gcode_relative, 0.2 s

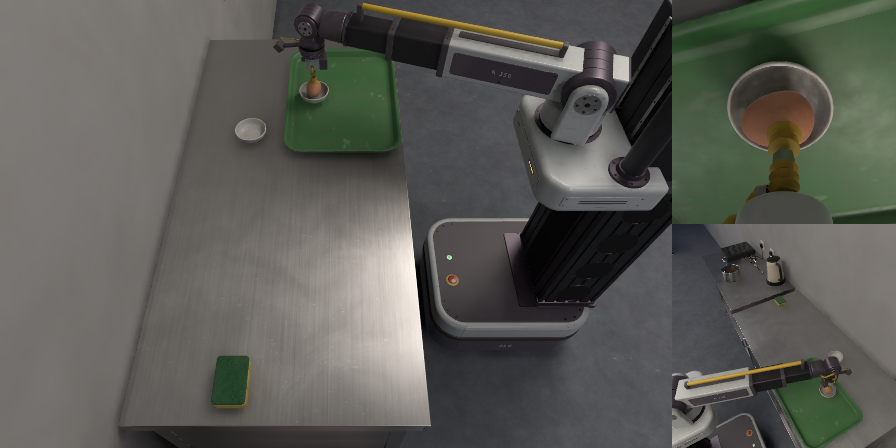R 695 -214 60, 0 0 -100, 0 -100 0, 0. Camera 617 907 990, 1 -56 -83, -100 0 -1

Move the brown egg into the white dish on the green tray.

G91 G1 X0.0 Y-0.1 Z-4.8
